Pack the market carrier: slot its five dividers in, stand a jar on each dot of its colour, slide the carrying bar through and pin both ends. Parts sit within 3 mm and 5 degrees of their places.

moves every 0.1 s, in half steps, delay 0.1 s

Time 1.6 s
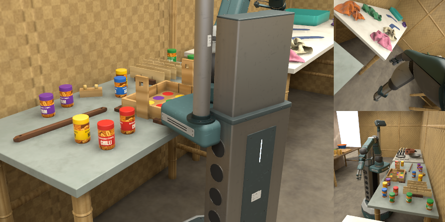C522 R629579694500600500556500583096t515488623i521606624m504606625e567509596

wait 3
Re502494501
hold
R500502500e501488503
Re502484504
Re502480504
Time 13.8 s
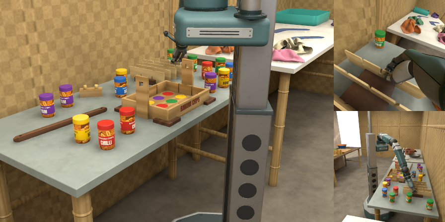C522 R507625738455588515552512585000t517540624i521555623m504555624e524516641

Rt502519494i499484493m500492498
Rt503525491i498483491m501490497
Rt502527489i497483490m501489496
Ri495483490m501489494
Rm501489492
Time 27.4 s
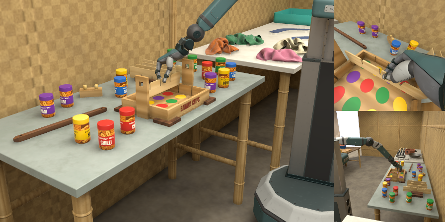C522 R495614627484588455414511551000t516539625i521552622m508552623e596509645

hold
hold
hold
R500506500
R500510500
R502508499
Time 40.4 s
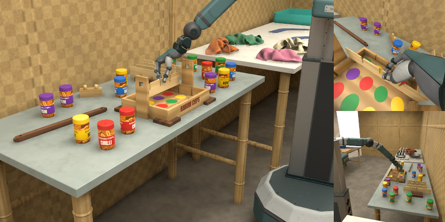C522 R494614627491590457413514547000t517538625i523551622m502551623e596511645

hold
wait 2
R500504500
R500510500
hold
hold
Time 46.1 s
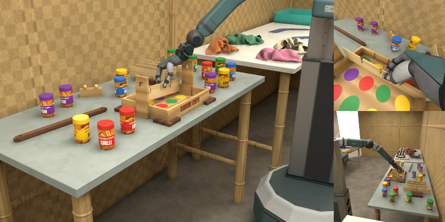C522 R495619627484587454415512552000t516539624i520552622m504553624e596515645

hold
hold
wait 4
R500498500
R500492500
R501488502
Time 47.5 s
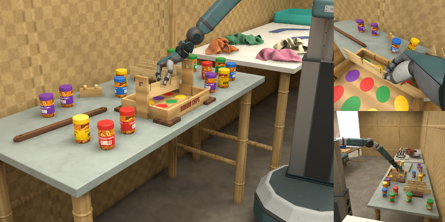C522 R495616627484587454415512552000t516539624i520552622m504553624e596511645

R501488502
R501486502
R500488500
R500488500
R500488500
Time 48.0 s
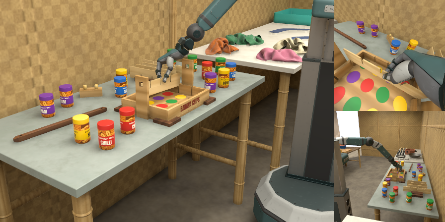C522 R495613627484587454415512552000t516539624i520552622m504553624e596507645

R500486500
R500488500
R500488500
R500488500
R500488500
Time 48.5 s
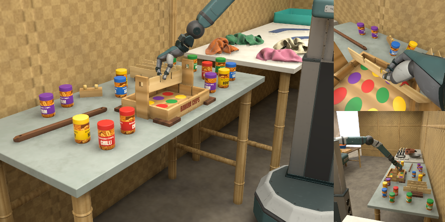C522 R495610627485587454415513552000t516539624i520552622m504552623e596505645

R500488500
R500488500
R500488500
R500488500
R500490500
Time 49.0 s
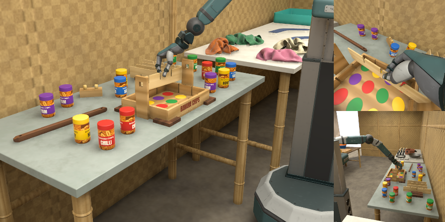C522 R495607627484587454415513552000t516539624i520552622m504552623e596501645

hold
hold
hold
hold
R502476499
R502450499
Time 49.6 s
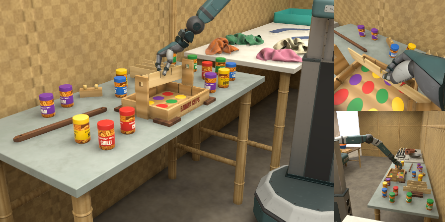C522 R495604627485587454415513552000t516539624i520552622m504552623e596499645

R500424500
R500414500
R500408500
R505410497
R516414484500496500500
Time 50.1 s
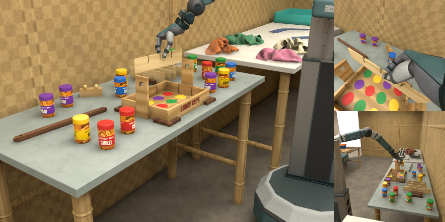C522 R495582627484587454415512552000t516539624i520552622m504552623e600481645

R535426469500494500500
R557454450500490500500
R574482435501488497500
R581500427501486497500
R582504426500486500500
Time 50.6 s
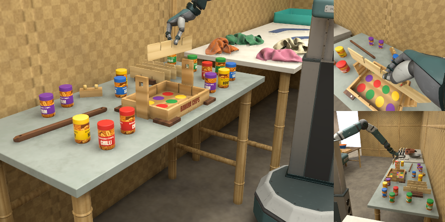C522 R511572614489587453411512544000t516539624i520552622m504552623e608465640

R582506426500486500500
R582504426499484498500
R583506423501484497500
R583506423501482497500
R583504423500482500500
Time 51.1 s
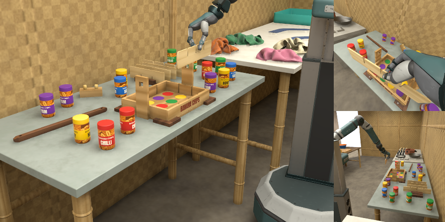C522 R533573595496588452406513531000t516539624i520552622m504552623e615456631

R582504426500482500500
R582504426499482498500
R584506425499482498500
R583506423500480500500
R583506423500478500500
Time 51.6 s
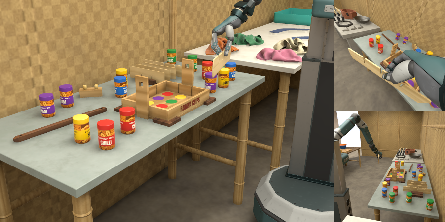C522 R555575576504588452402512515000t516539624i520552622m504552623e623452622

R586506424501478497500
R584504425501480497500
R584504425499478498500
R583504423500478500500
R585504422500478500500
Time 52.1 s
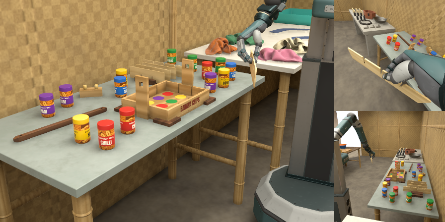C522 R577576557514588454401513495000t516539624i520552622m504552623e631451612

R586504424500478500500
R587506426500478500500
R585506427500478500500
R584504425500478500500
R584504425500478500500
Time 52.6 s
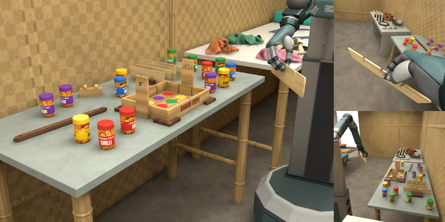C522 R599578538523588458404513475000t516539624i520552622m504552623e640451603

R582504426500478500500
R576504432500480500500
R562504447499484498500
R544502464499490498500
R524500482
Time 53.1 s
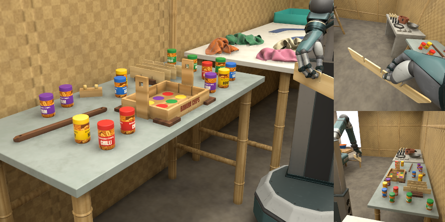C522 R616579523529588463409513460000t516539624i520552622m504552623e647454595

R509500492500498500500
hold
hold
hold
B500500497
B500500491
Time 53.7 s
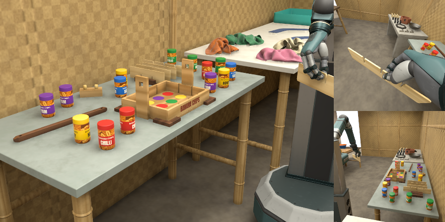C522 R617579522530588463410513459000t516539624i520552622m504552623e648454595

B500500484
B500500478
R498498501 B500500472
B500500466
B500500460
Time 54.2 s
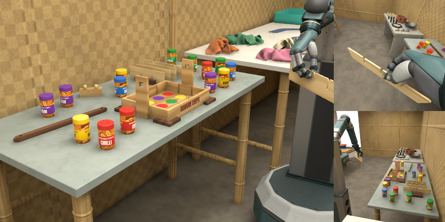C522 R608579527527588461407513465000t516539624i520552622m504552623e644454597

B500500454
R498500501 B500500449
B500500444
B500500440
B500500435
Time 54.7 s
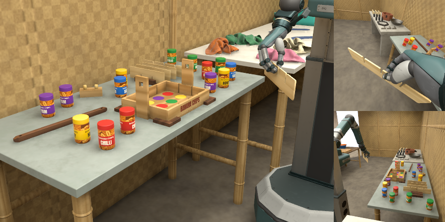C522 R582579545519588457402513484000t516539624i520552622m504552623e629454609

B500500431
B500500427
B500500423
R499500502 B500500421
B500500418
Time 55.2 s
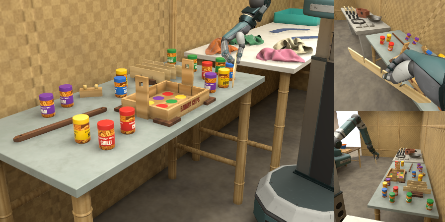C522 R554579578507588453401513510000t516539624i520552622m504552623e616454627

B500500417
B500500414
B500500413
B501500413
B501500413
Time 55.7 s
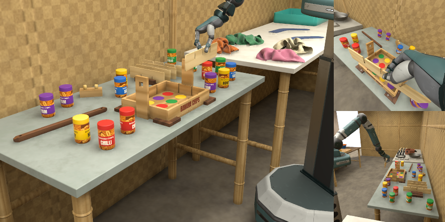C522 R533579624492588453410513541000t516539624i520552622m504552623e607454651

B500500413
B500500414
R502498502 B500500415
B500500417
B500500419
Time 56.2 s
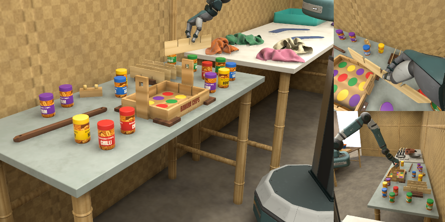C522 R527579675478588458427513567000t516539624i520552622m504552623e606454677

B500500422
B500500425
B500500429
B500500432
R500500500 B500500437
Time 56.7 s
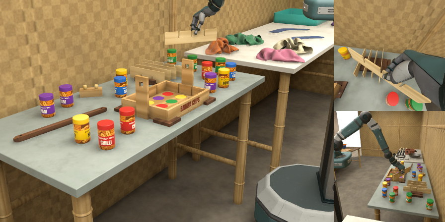C522 R536579719467588466448513585000t516539624i520552622m504552623e612454698

B500500442
B500500447
B500500451
R499500498 B500500457
B500500463
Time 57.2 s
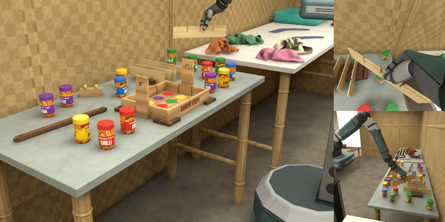C522 R549579748461588473467513593000t516539624i520552622m504552623e619454712

B500500469
B500500475
B500500481
B500500488
R500498497 B500500494
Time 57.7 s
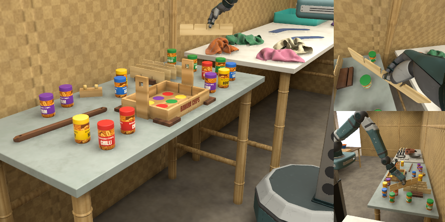C522 R558579761458588477476513596000t516539624i520552622m504552623e624454718

B500500503
B499500516
R500500500 B497500532
R499500498 B495500547
B494500558
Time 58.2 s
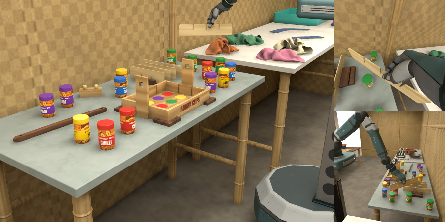C522 R553579753460588475471514595000t516539624i520552622m504552623e621454712

R500498497 B494500566
R499500498 B494500571
B493500574
R500500500500500500500 B493500574
R502498499 B493500570
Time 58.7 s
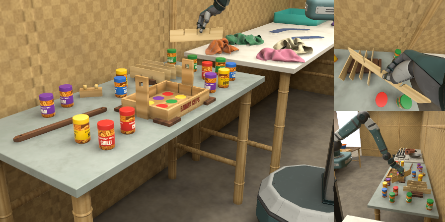C522 R539579715467588465448514584000t516539624i520552622m504552623e614454692

B494500563
B495500553
B496500541
R500500502 B497500526
B499500512
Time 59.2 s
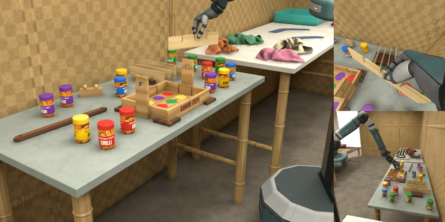C522 R535579684474588460433513573000t516539624i520552622m504552623e613454678

R499500504
R498500502
hold
hold
R481506493500498500500 B500500500
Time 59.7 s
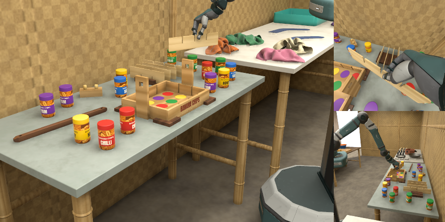C522 R534579681475588459431513571000t516539624i520552622m504552623e613454677

R455514487500496500500
R433524475500494500500
R419526465500492500500
R416530458500490500500
R416532450500488500500
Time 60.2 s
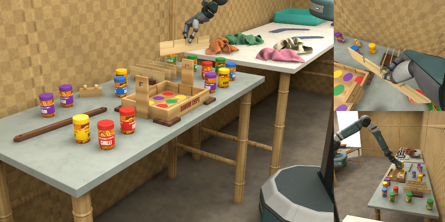C522 R519584675478588458428514568000t516539624i520552622m504552623e605466673

R423534440500488500500
R430534433500488502500
R438534425500488502500
R447534418500486500500
R460534409500486500500
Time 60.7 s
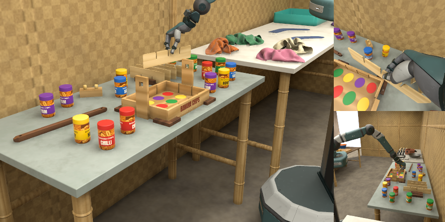C522 R501593658483588456420514559000t516539624i520552622m504552623e597484665

R470534406500486502500
R479532404500486502500
R486532405500486502500
R493540414500488500500
R498548431500490500500
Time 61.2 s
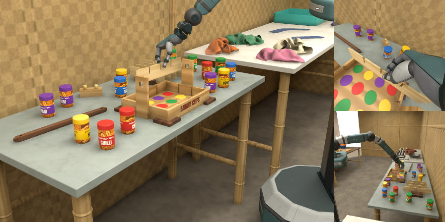C522 R494602633489588455413514547000t516539624i520552622m504552623e595499654

R499546462
R500540486
R502524498
R502508500
R500498500500500502500
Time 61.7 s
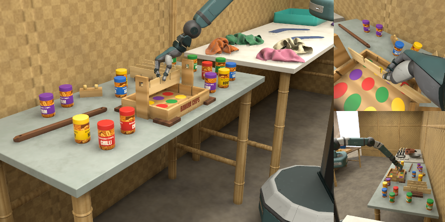C522 R494612626491588454412514544000t516539624i520552622m504552623e595508652

hold
hold
hold
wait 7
R502498500
hold
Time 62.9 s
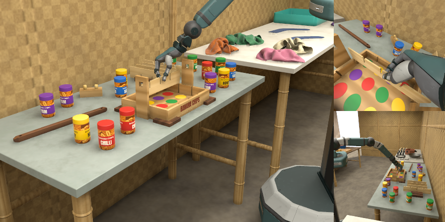C522 R494612626491588454411514544000t516539624i520552622m504552623e595508652

hold
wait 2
R500504500
R500506502
R500510502
R498510502
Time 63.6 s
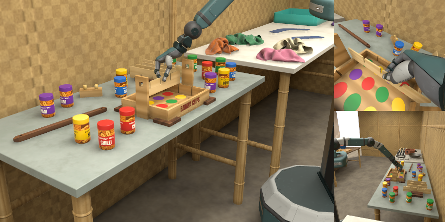C522 R494613626491588454411514544000t516539624i520552622m504552623e595509652

R500508500
hold
hold
hold
hold
R500490500
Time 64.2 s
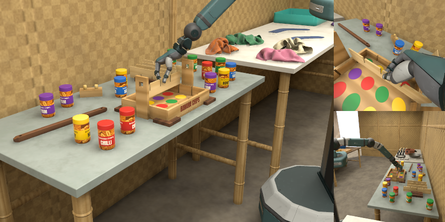C522 R494614626491588454411514544000t516539624i520552622m504551623e595510652

R500482500
R500484500
hold
hold
hold
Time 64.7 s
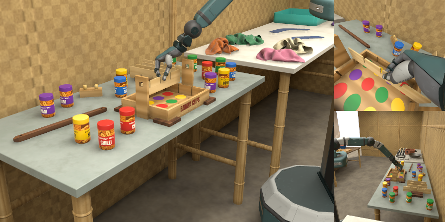C522 R494611626491588454411514544000t516539624i520552622m504551623e595508652

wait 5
R500504500500498502500
R500510500
R500512500
R500512500
hold
